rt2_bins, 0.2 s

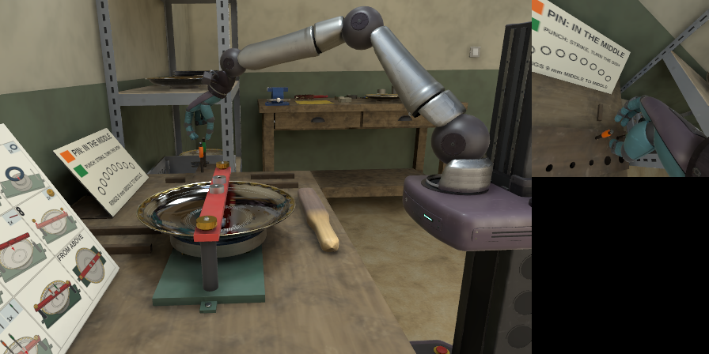R 670 -330 950, -1 0 -100, 90 -44 -1, 32, tips 15 23 124, 24 70 125, 6 70 126, -10 40 66, -21 39 59. Base. Camera 530 814 1147, -5 -96 -28, -100 5 -1

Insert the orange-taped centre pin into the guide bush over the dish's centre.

0 128 129 128 128 128 128 170 128 128 128 128 128 128 128 128 128 128 128 128 128 128 128 128 128 128
